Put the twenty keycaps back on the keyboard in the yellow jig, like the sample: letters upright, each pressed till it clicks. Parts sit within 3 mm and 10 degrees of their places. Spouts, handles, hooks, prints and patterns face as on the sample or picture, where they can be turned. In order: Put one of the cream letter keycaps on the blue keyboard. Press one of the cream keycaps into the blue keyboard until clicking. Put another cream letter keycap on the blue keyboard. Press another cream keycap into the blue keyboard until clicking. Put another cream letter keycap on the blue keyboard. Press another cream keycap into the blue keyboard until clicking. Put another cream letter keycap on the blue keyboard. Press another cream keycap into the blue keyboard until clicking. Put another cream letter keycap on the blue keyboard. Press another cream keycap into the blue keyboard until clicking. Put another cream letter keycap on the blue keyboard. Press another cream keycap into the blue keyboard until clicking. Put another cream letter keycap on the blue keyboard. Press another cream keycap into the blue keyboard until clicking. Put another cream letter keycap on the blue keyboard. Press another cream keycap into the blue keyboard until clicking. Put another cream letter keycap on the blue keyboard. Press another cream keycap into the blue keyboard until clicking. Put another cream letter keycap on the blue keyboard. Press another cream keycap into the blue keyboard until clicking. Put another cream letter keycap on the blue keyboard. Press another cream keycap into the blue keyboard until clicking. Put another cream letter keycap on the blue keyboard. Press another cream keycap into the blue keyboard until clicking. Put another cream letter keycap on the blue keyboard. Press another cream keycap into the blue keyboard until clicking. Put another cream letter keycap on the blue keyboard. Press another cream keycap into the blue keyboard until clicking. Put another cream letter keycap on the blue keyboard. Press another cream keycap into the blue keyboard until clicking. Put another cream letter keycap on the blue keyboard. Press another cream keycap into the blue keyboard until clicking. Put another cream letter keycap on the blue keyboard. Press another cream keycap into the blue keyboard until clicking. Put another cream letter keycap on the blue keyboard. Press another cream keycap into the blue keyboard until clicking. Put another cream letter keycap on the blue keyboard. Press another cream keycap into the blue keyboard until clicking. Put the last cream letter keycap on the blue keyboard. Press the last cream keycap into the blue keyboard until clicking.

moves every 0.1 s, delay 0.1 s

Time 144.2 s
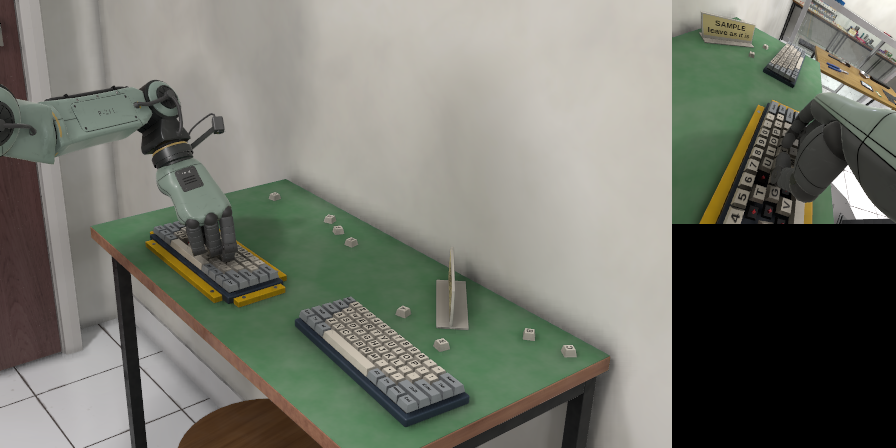C524 R454658569515599508547500412002t522540629i524569631m508553577r486551569e384585518

Rt500498500i500502500
hold
R500500500
R500498500t500498501
R500495500499500500500t500502500i500499500m500499512r500497511
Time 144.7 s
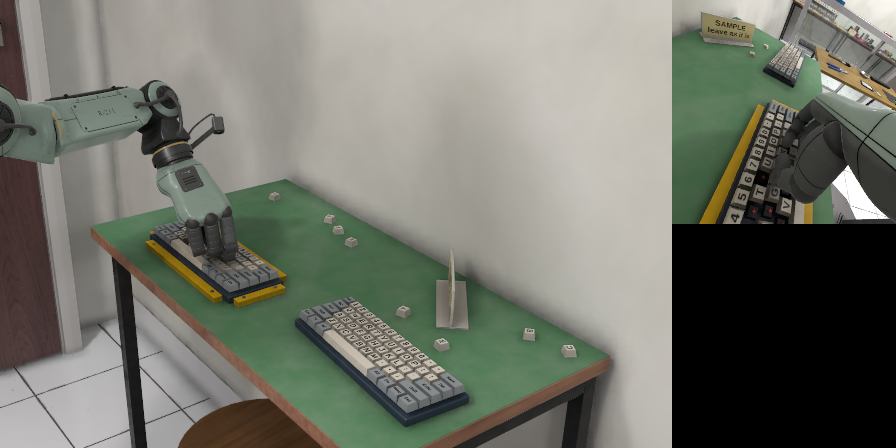C524 R454658569515599508547500412004t522539628i525571631m508554578r486551569e384585518

R500495500496500503500t500506500i500495500
R500498501493500506500
R501499502491501508500t500504500i501495500r500500502
R501500501491501508500t500503500i501495500
R501501501t500503500
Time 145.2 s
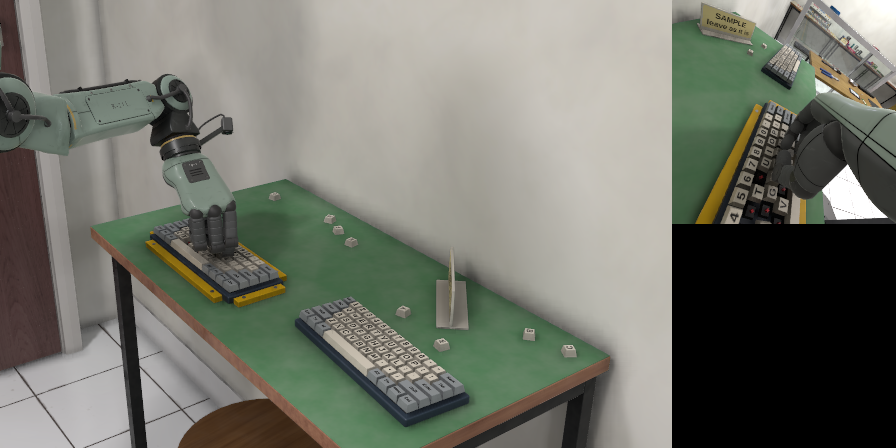C524 R454657569506600498547495412000t522545629i525565631m508552590r486548580e387584523

R500504500t500504500i500498500
R500508499500503501500t500504500
R500512499500506501500t500500499i500498499
R499517499500505500500t500501499i500497499m500500498r500500498
R499522499t501503499i501495499m500499496r500500496
